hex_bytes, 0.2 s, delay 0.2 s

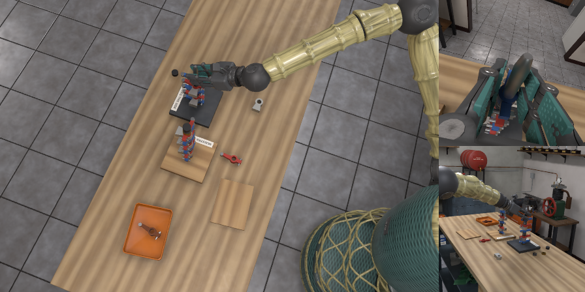R -33 1153 709, -80 50 33, 37 0 93, 26. Camera 1364, 4 93 37, 100 -4 0

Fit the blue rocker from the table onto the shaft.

7FE80F7FE8057F280D943
